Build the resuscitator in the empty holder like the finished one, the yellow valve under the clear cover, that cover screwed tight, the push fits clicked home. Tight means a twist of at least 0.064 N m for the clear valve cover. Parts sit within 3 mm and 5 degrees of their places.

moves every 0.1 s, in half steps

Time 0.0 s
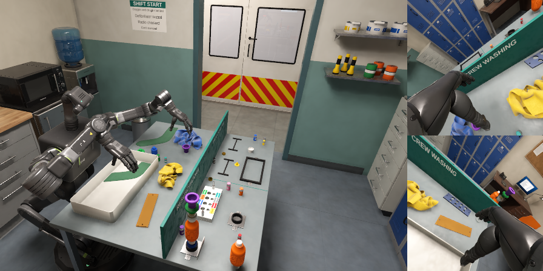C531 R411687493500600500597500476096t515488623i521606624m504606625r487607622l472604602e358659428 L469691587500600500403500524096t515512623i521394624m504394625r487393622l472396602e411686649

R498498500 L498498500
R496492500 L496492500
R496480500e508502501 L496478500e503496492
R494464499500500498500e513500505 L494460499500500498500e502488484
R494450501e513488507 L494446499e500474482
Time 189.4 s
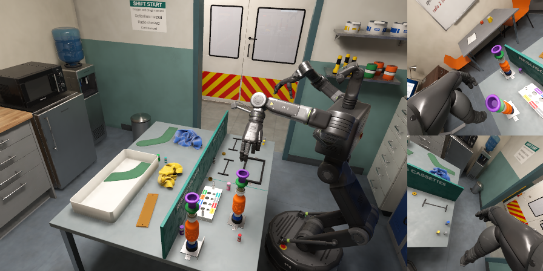C531 R635656655500600500424500565096t515488623i521606624m504606625r487607622l472604602e706643687 L547653473500600500533500594067t515494624i524412626m507413625r490460566l479461560e626610460

done
